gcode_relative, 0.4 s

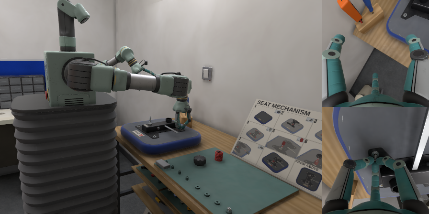R 579 -49 72, 0 0 -100, -80 59 0, 3, tips 0 -12 145, 8 6 144, -5 3 143. L 535 306 266, 50 -31 -81, -50 -86 1, 142, tips 0 82 147, 71 -41 147, -71 -41 147. Base. Camera -96 -1061 479, 46 85 -24, 88 -47 3

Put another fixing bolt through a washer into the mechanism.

T1 G91 G1 X-0.3 Y-0.1 Z3.1 A0.0 B0.0 C0.0 S0.0
